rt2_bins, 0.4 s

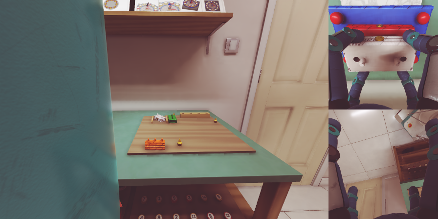R 273 -390 1247, 0 0 -100, 0 100 0, 126, tips 0 -73 123, 72 0 123, 0 72 123, -72 0 123. L 15 779 968, 0 -2 -100, -97 -24 1, 70, tips 0 42 123, 41 0 123, 0 -41 123, -40 0 123. Base. Head 60 16. Camera 124 80 1037, 49 83 -27, 86 -51 0

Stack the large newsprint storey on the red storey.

0 128 128 128 128 128 128 0 128 128 128 128 128 128 128 128 128 128 128 128 129 128 124 131 126 125 144 128 128 128 128 128 128 128 128 128 128 128 128 128 128 128 128 128
